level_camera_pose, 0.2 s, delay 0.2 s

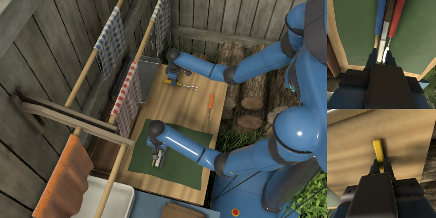R -3 1407 1058, 0 100 0, 32 0 95, 17. L -85 1366 618, 0 100 0, 96 0 -28, 28. Base. Camera 1423, -4 85 53, 100 5 0
R499852515500600500532500595017 L479842404500600500596500472028 B500500500

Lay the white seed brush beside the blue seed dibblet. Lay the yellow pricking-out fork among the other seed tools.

R499844514500600500530500595000 L477841400500600500596500472031
